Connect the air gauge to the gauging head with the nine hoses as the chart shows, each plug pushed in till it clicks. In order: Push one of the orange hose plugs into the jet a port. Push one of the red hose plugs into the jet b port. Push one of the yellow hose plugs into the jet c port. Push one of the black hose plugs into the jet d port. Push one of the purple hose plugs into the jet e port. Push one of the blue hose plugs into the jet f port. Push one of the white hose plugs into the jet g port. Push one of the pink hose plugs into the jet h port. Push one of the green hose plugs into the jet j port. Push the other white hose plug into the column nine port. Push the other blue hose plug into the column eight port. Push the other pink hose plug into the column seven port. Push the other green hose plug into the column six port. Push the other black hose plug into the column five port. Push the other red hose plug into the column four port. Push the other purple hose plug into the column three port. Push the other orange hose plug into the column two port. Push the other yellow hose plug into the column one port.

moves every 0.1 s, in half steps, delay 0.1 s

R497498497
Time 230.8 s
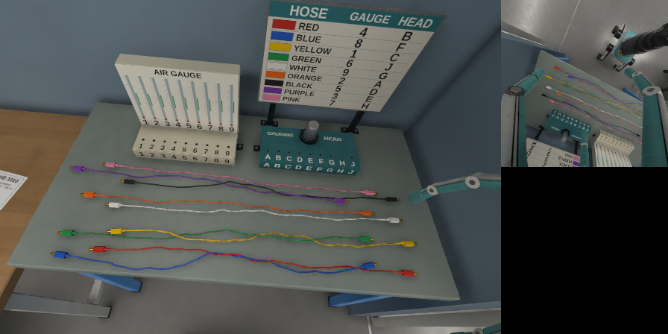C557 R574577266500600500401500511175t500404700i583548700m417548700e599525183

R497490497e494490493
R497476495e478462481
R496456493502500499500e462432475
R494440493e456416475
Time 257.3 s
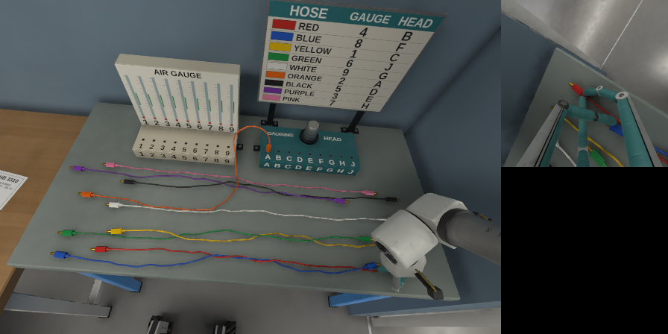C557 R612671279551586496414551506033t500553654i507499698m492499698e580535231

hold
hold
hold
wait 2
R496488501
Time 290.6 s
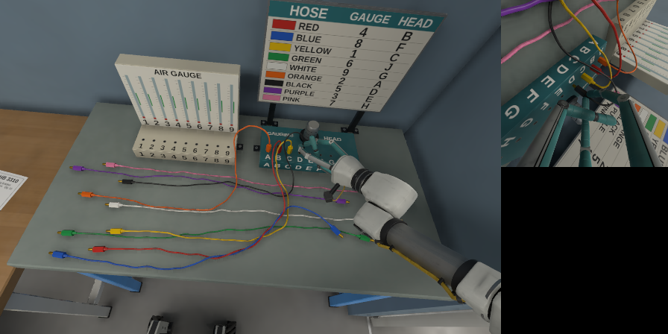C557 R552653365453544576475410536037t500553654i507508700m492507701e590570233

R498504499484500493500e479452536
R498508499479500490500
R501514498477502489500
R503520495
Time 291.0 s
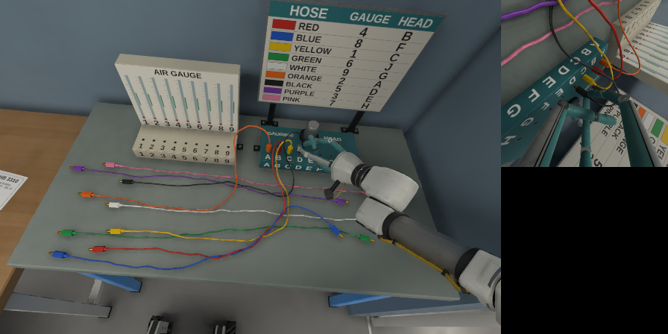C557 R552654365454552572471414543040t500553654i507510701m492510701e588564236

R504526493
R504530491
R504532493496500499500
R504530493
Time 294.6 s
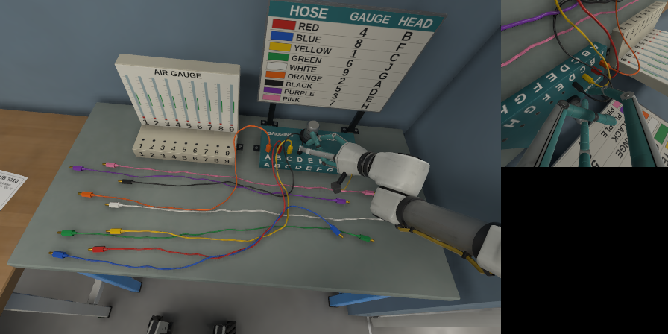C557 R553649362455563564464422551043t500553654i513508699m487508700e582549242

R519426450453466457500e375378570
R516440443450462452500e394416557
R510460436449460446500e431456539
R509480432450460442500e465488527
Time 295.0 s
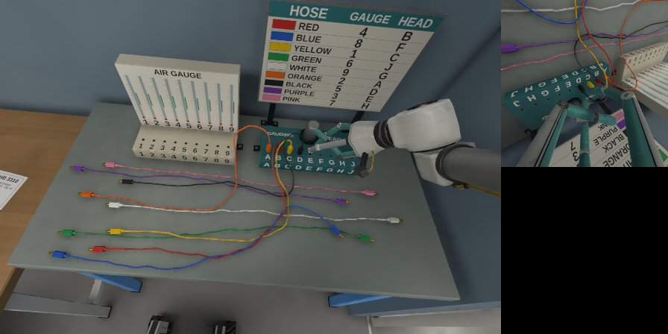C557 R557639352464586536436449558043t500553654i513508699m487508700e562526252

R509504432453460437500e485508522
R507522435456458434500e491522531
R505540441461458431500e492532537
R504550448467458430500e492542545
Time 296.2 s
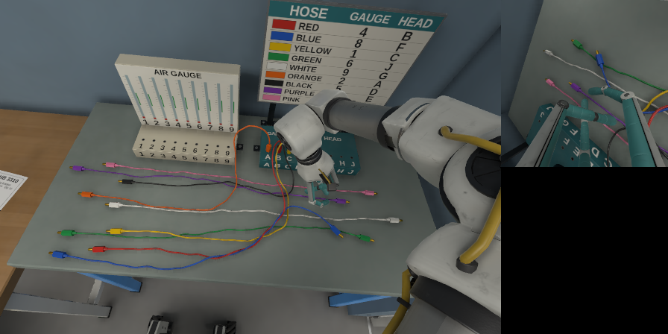C557 R567660328550586492415551512043t500553654i513508699m487508700e556540268

hold
hold
hold
R504502499502500501500e514516497
R513508501e525526492
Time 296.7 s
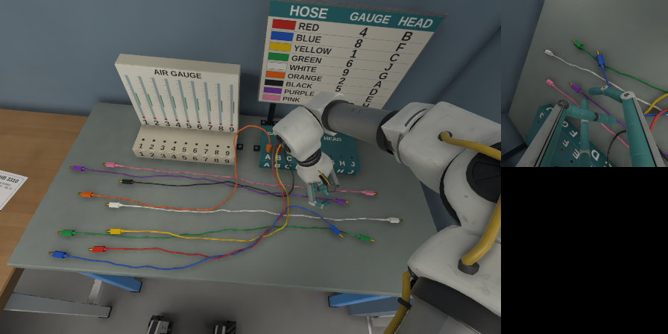C557 R568660328551586492415552512043t500553654i513508699m487508700e557542268

R526516504501500506500e536538488
R535522508501500506500e534540488
R539526509501498506500
R537528508501498506500
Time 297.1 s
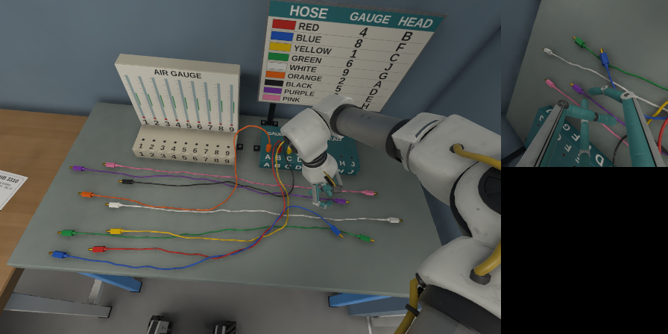C557 R572663329549587493414549512043t500553654i513508699m487508700e562546266

R526526506
R515526503
R504520501500500502500
R500512500
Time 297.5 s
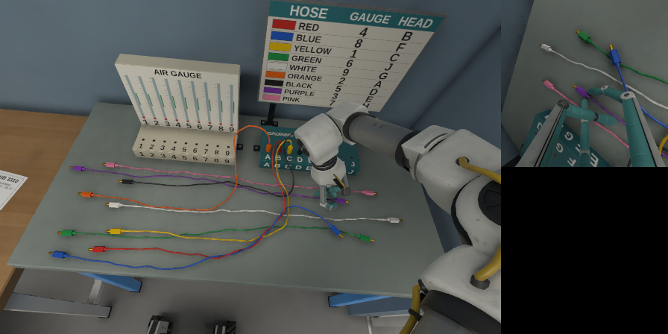C557 R577668330547588494413547512043t500553654i513508699m487508700e564551266

hold
R497502497m499500500
Rm498501500
Ri501501501m498502500
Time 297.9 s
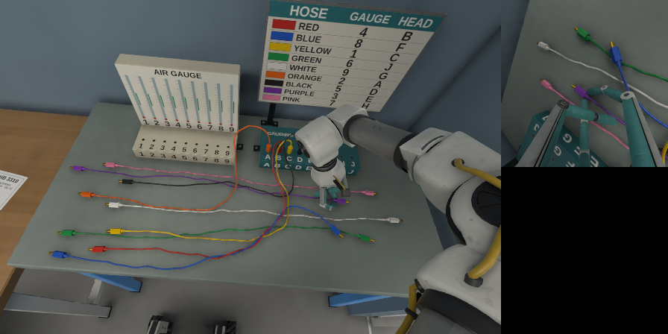C557 R577670331546589494412546512042t500553654i513507699m487507699e564552266

Ri501503501m497503501
Ri502504502m497504502
Ri502505502m497505502
Ri487495498m513495498
Ri481492496m519492496
Ri485493496m516492496
Ri486497496m513497497
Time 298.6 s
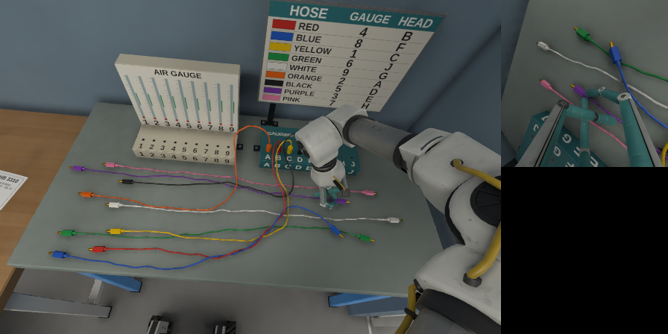C557 R577671331546589494412546512034t500553654i507503699m492504699e564552266

R499498496i486500496m513500496
hold
hold
hold
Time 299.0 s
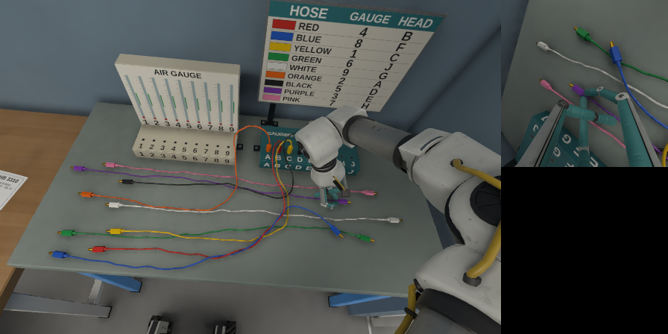C557 R577671331546589494412546512033t500553654i507502700m492502700e565552266

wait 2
R498490499
R498480500501502504500
R499460504503508514500
R500444508506516525500
R501430512509526541500
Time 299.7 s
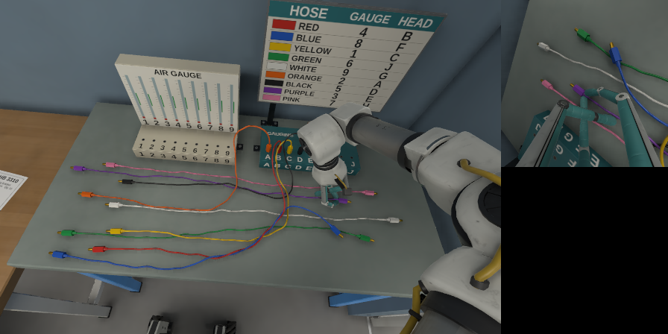C557 R577668331543590493411544513033t500553654i507503700m492503700e566551265

R502424516515534554500
R502424518519540563500e562522430
R501428520524542568500e558522429
R496434526530542569500e552524433
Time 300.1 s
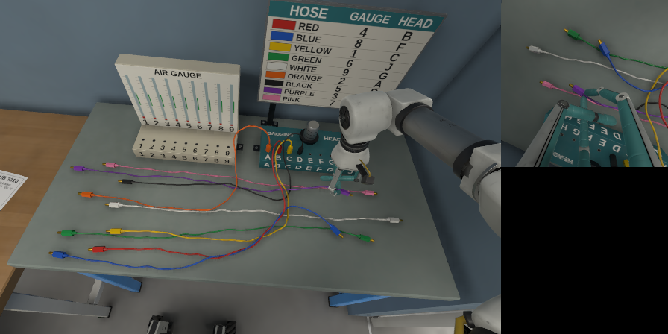C557 R576657334514599495407515533033t500553654i507503700m492503700e575552254

R491442531534542566500e548526431
R485452534537542563500e548540431
R482460537541540560500e545540428
R476474540544540558500e541542429
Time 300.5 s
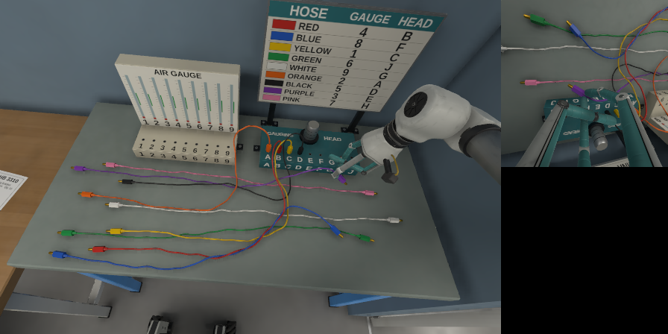C557 R572646341476596516421471554033t500553654i507503700m492503700e584555241

R471486544546540555500e536544432
R468502548549540552500e533556437
R469514550550540548500e529570446
R473524545544534539500e522570462
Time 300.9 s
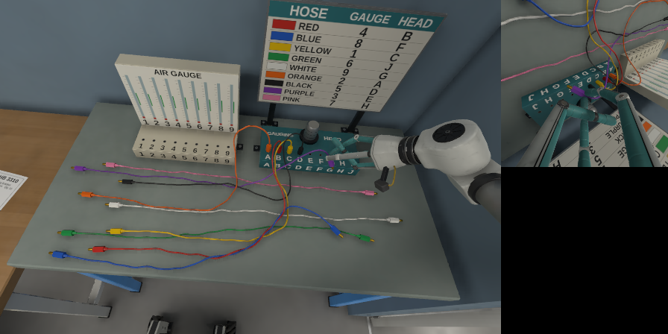C557 R566642351454575548451434556033t500554654i507503700m492504700e590562230

R476528540537528528500e512564481
R478530538529522520500e505542503
R481532533519516512500e497522521
R483528524512510507500e492506528
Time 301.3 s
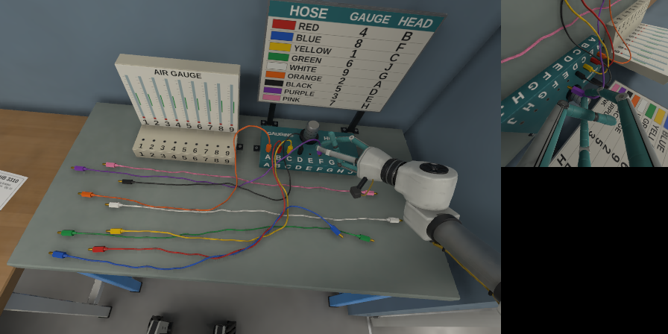C557 R562645361451551571476414545033t500553654i507503700m492504700e593571225

R487520515e492500527
R492510508e494500520
Re498496517
hold
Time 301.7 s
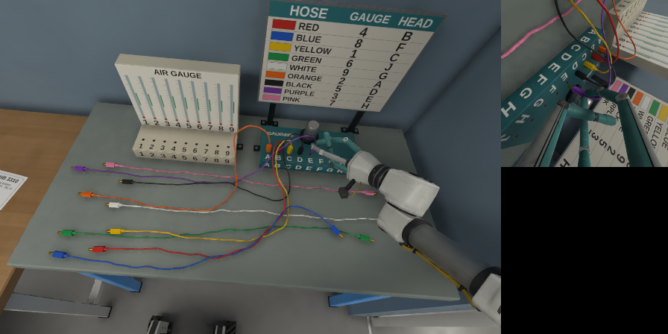C557 R560649365453546575480411541033t500553654i507503700m492504700e591572229

hold
R498496499
hold
hold
R499502494503500512500e496502511
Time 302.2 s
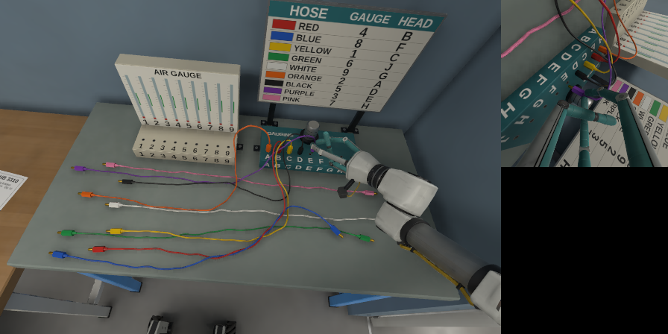C557 R560649365453546576480411541033t500553654i507503700m492504700e591571230

R500506492507500521500e494504520
R500508492506500519500e493500522
R501504496e492496518
R498502499e494494520
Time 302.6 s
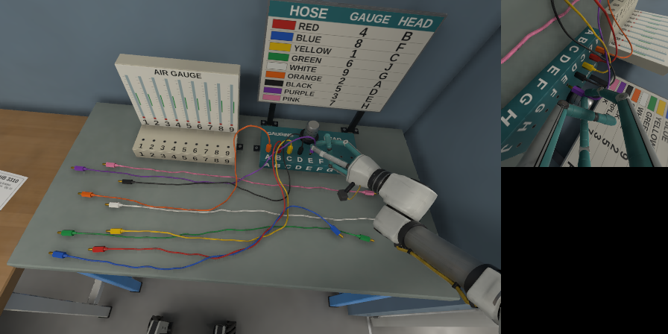C557 R560650365449539576488409539033t500553654i507503700m492504700e591571232

R496502501e492492520
R495502503e490496521
R497504503e492494520
R498506500e490496521
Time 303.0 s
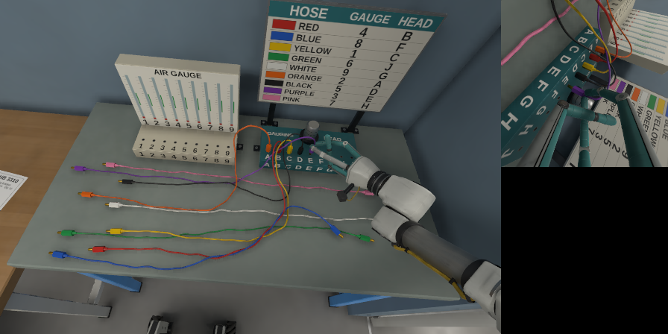C557 R560651365448538577489408538033t500553654i507503700m492504700e590570234

R499510496e492496518
Re493496516
R499506494
hold
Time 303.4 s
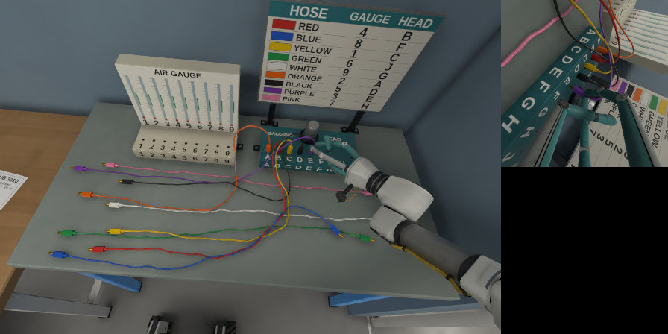C557 R560653365448538577490408538034t500553654i507504700m492505700e589568236

hold
hold
R497502497491500488500e491480514
R495504495484500475500
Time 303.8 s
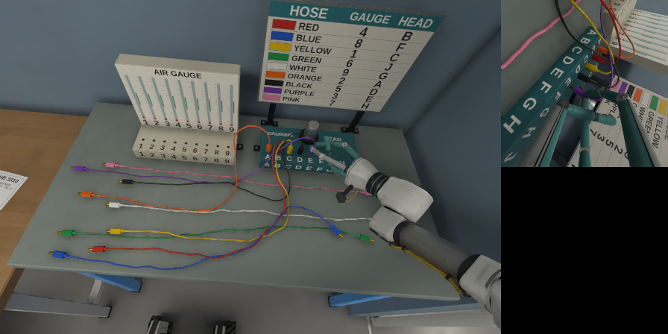C557 R560653365448538577489408538035t500553654i507505700m492506700e588568237

R495506495480498466500
R497512495482498467500
R501520496486500476500
R503526495
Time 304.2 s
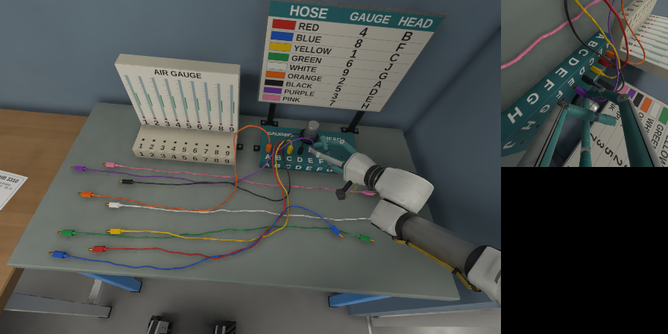C557 R560654364455552572475415546037t500553654i507507701m492508700e587561238

R504532493
R504534493i486490495m513490495
R504532493i487487494m513487494
R504530491i486487495m513487495
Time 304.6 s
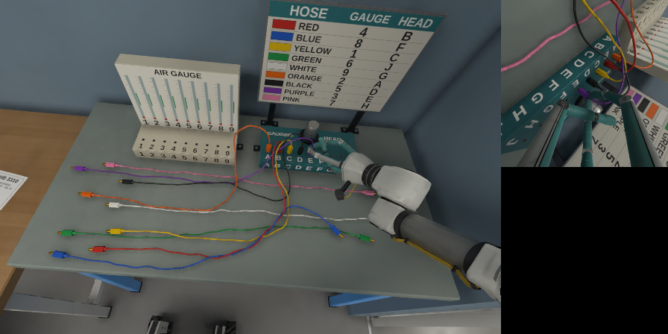C557 R560656364457555572471417547045t500553654i507514701m492515701e586560239

R506528490
R506526490
hold
hold
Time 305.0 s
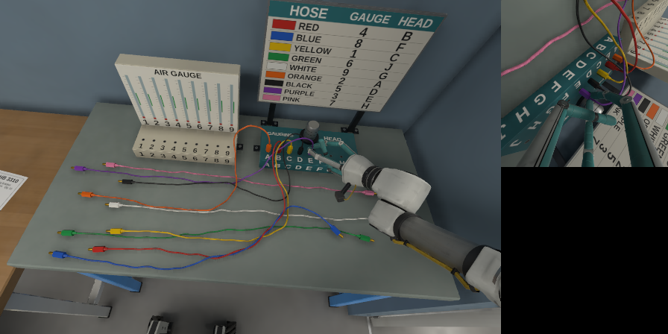C557 R561657364457555572472416547047t500553654i507517701m492517701e587561239

R501518494495500497500
hold
hold
R498506500
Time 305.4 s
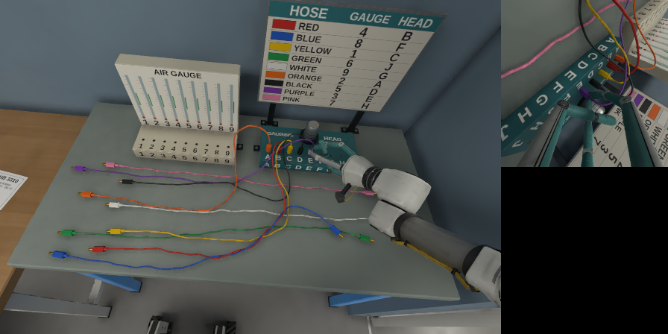C557 R561658363457555571471417547046t500553654i507516701m491516701e586561239

R495494505
R494484508
R494480508
R493482506i486492495m513493495
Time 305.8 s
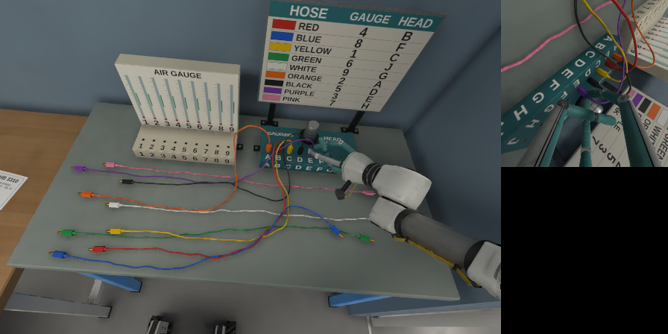C557 R561656365458557571471418548038t500553654i507508701m492508700e586559239

Ri486497495m513497496
Ri486501496m512501496
hold
hold
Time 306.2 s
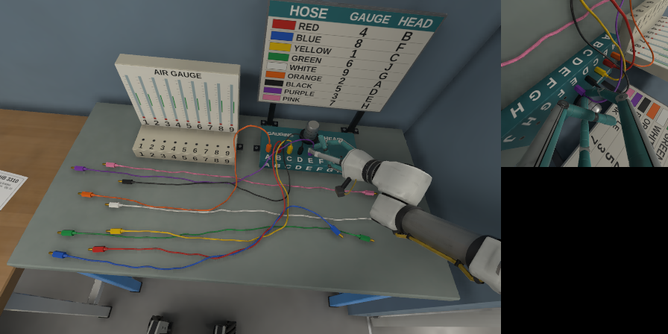C557 R560655365458557570471418549034t500553654i507505701m492505700e585557240

Ri507504500m493504500
Ri510506500m490506500
Ri513507500m487507500
Ri504502500m496501500
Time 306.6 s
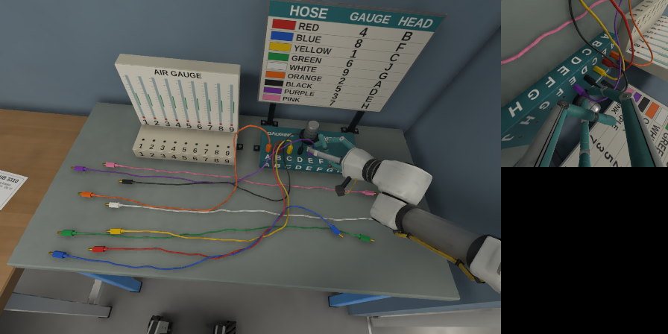C557 R560654365458557570471418549046t500553654i514509701m485509700e585557240

Ri498498499m503498500
Ri495497499m506497500
Rm504498500
hold
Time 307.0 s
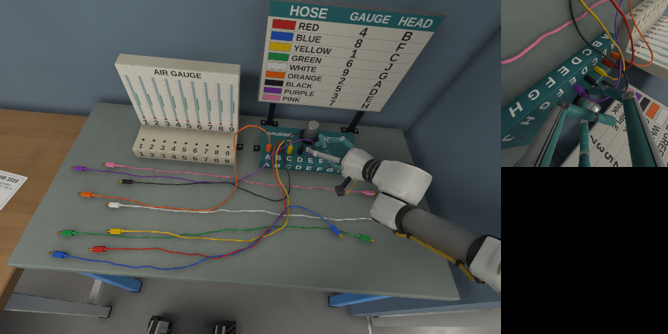C557 R560654365458557570471418549045t500553654i514508700m486508700e585557240

hold
R501488494
R501476487498500499500
R502452475490498494500
R503430458480496486500
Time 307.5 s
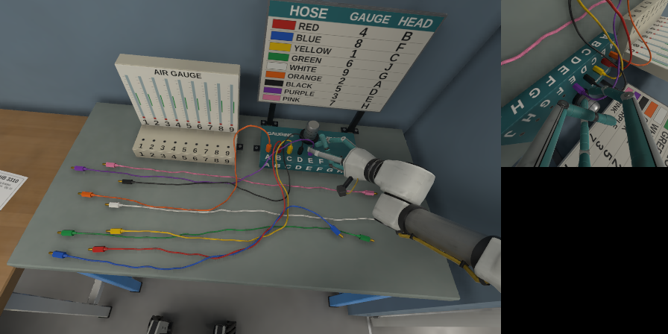C557 R561653365458558570470418549044t500553654i514508700m487508700e585556239

R500410436464492476500e411334525
R497406415449490467500e374314533
R492426405444492462500e361338540
R489454406444492464500e384388533
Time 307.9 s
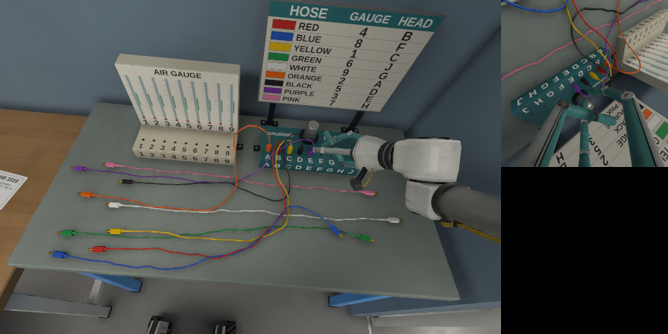C557 R561640352465577554457436564044t500553654i514508700m487508700e573531241

R484480411447492465500e429440521
R482508412444490464500e467480518
R481532410441490458500e488508527
R486556411440490454500e493532549
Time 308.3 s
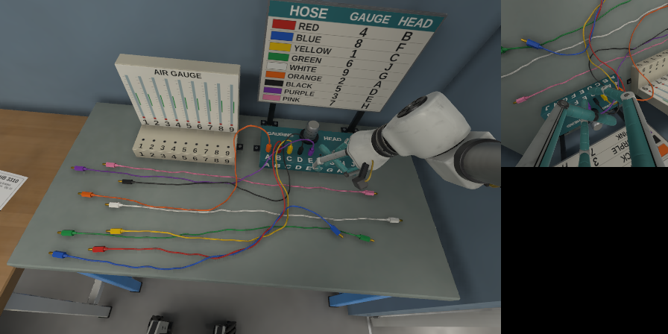C557 R558638335482595525443469576044t500553654i514508700m487508700e558515243

R491576416440490452500e496554571
R499586426444492453500e496570581
R507584441456492461500e498574579
R510570457469494472500e503566559
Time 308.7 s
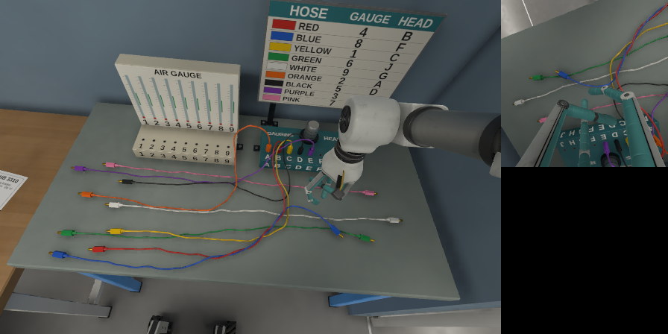C557 R559652319508599491436512576044t500553654i514508700m487508700e557521253

R510546471e510550535
R506526482492500494500e516536515
R502512489e519526502
Re516520500
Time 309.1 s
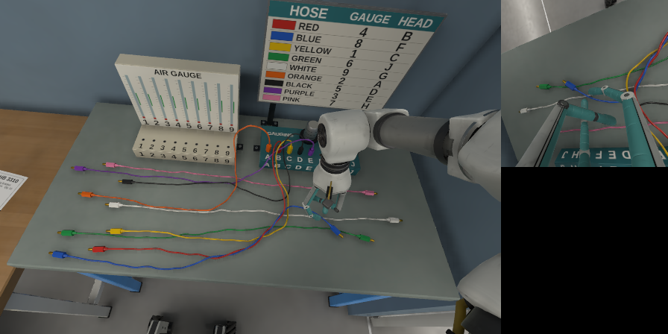C557 R562660313517597481437526573044t500553654i514508700m487508700e558530260

hold
hold
hold
R503500495502498501500
R510504491505496505500e537520475
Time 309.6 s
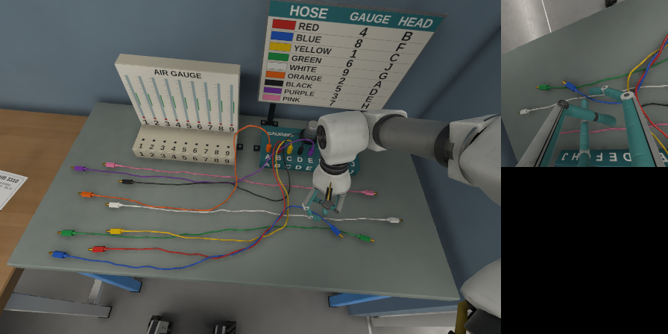C557 R562661313517597481437526573044t500553654i514508700m487508700e559531259

R525510482510496510500e566532450
R533518476516494515500
R537522475516494515500
R532524478515494513500
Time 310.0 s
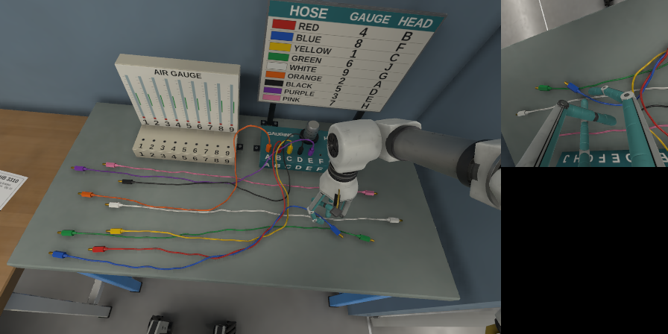C557 R565663311512598486434519573044t500553654i514508700m487508700e568534252

R521524485510496510500
R510522491
R501516496
R498510499
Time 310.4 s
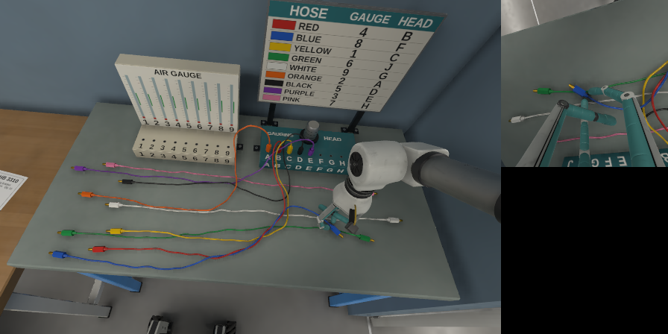C557 R569667309506600493431509572044t500553654i514508700m487508700e576539244

hold
R498500499
hold
hold
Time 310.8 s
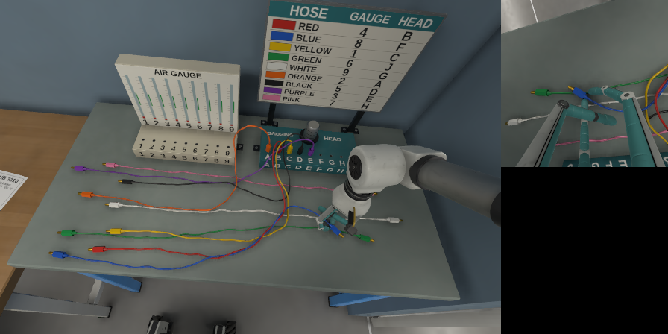C557 R569669309506600493431509572044t500553654i514508700m487508700e576539245

hold
hold
Ri492495497m508495497
hold
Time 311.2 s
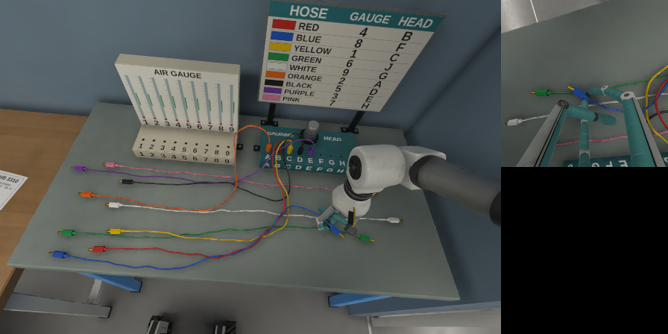C557 R570669309506600493431509572044t500553654i514508700m487508700e576540245

Ri493496498m507496498
Ri494497499m506497499
Ri494498499m507498499
Ri492498498m509498498
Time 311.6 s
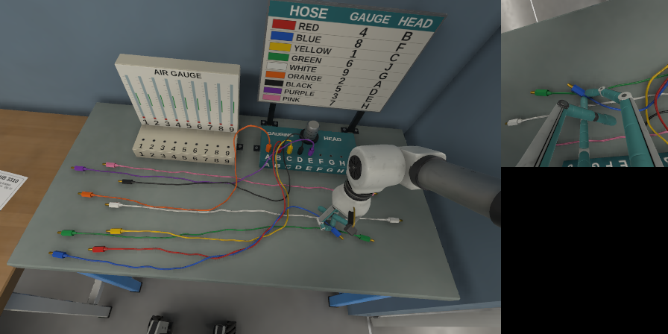C557 R570669309506600493431509572034t500553654i508503698m492503698e576540245

Ri490499497m511499496
Ri489499496m511500496
Ri489500496m512501496
hold
